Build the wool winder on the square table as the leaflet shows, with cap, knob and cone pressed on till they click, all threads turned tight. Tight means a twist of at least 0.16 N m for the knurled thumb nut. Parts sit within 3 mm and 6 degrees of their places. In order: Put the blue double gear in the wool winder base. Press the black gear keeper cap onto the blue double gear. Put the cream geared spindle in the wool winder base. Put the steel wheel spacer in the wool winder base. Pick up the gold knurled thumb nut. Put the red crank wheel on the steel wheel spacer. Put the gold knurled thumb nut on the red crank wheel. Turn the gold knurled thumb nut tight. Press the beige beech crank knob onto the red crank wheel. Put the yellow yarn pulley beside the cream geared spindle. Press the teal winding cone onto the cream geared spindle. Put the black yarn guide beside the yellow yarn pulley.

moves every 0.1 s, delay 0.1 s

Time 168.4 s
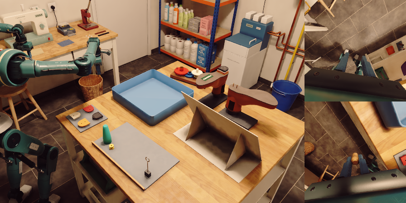C537 R412713621500600501533501406021e411659546 L288704645499600500600501493038e217633628

R483497548
R485497542501500499500
R489498532
R495499517
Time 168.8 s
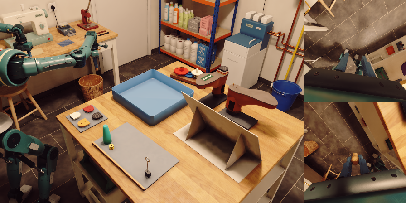C537 R405712642500600500533501406021e399659567 L288704645500600500600501493038e217633628

R499500505
hold
hold
hold
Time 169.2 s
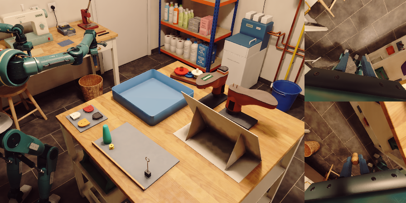C537 R403711646500600501533501406021e395658571 L289704645500600500600500493038e217633628

hold
R500500501
R501501501
hold
hold
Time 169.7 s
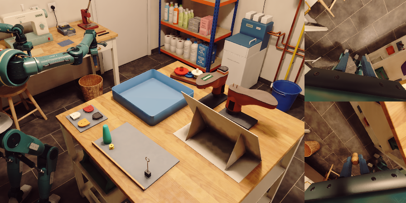C537 R404711647500600501533501406021e395658572 L288704645500600500600500493038e217633628

R500500500
hold
B503501497
B509504488
B519508476
B529512464
